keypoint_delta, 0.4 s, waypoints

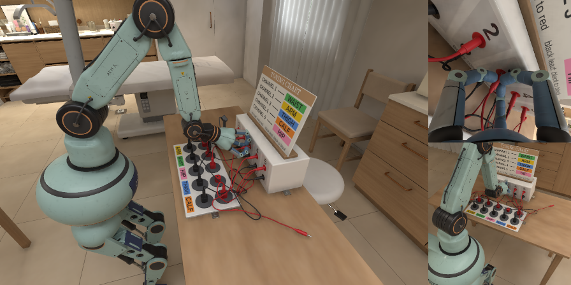R 123 521 717, 83 52 21, 47 -43 -77, 9, tips 0 -13 132, 8 5 128, -12 9 132. Base. Camera 612, -1 57 82, 100 2 0

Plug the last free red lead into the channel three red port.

R500500500496504505502499495t500496500i504502502m498501500
